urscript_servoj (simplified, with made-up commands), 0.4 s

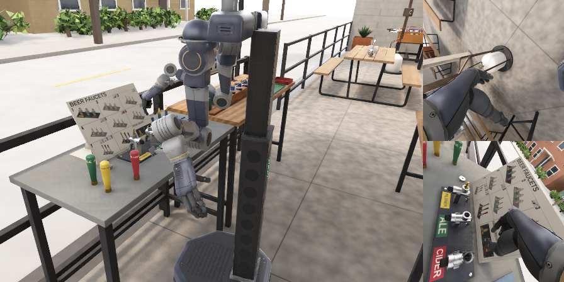R joints 56 21 -65 106 37 -79 -27, 454 -133 151, 3 0 -100, 72 70 2, 12, tips 15 28 124, 15 66 125, 7 43 74, -10 41 66, -21 39 60. L joints -1 0 90 114 -31 -101 -27, -28 463 138, -58 -43 -69, 5 -87 50, 96, tips 15 12 123, 21 -106 124, 4 -106 125, -13 -107 122, -28 -104 102. Torso joints 734. Base. Camera -269 1202 682, 26 -87 -42, -96 -30 3
right: servoj([0.9843, 0.3594, -1.1336, 1.8425, 0.6472, -1.3766, -0.4775])
right: rq_move(224)
right: set_thumb([0.015, 0.028, 0.124])
right: set_index([0.015, 0.066, 0.125])
right: set_middle([0.007, 0.043, 0.074])
right: set_ring([-0.010, 0.041, 0.066])
right: set_little([-0.021, 0.039, 0.060])
left: servoj([-0.0161, 0.0086, 1.5731, 1.9920, -0.5400, -1.7580, -0.4659])
left: rq_move(0)
left: set_thumb([0.015, 0.012, 0.123])
left: set_index([0.021, -0.106, 0.124])
left: set_middle([0.004, -0.106, 0.125])
left: set_ring([-0.013, -0.107, 0.122])
left: set_little([-0.028, -0.104, 0.102])
set_torso([0.734])
set_base([0.000, 0.000, 0.0000])

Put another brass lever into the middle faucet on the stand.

right: servoj([1.1540, 0.4196, -1.0349, 1.7198, 0.8102, -1.4236, -0.7211])
right: rq_move(223)
right: set_thumb([0.015, 0.027, 0.124])
right: set_middle([0.007, 0.043, 0.073])
left: servoj([-0.0293, 0.0206, 1.5949, 1.9918, -0.5497, -1.7506, -0.4769])
set_base([0.000, 0.000, -0.0001])
